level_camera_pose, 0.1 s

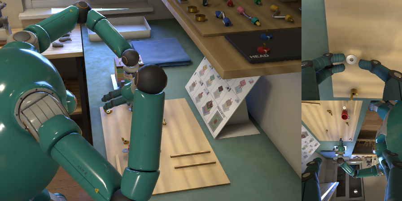R -59 545 911, -24 64 73, -95 1 -32, 126, tips 0 -75 146, 12 74 147, -12 74 147. L -84 858 1359, 0 100 -1, 19 0 -98, 25, tips 0 22 129, 12 -20 130, -12 -20 131. Base. Camera 877, 0 52 86, 100 0 0
R485636478476564573405501468126t500500500i500500500m500500500 L479714590500600499519500402025t500500500i500500500m500500500 B500500500

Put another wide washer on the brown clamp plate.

L479715590500600499519500402025t500499500
